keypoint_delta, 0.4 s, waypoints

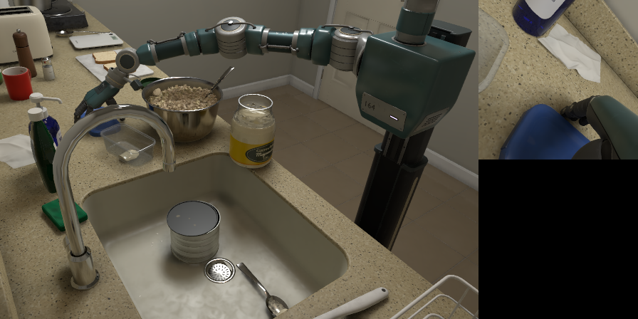R -396 641 1098, -7 99 11, -82 0 -57, 96, tips 15 -20 119, 20 110 122, 4 114 122, -12 114 118, -27 108 100. Camera 824, 4 56 82, 100 -7 0

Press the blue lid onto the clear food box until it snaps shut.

R500502500500500499500500499i501505496m500500500r500500500l499503498
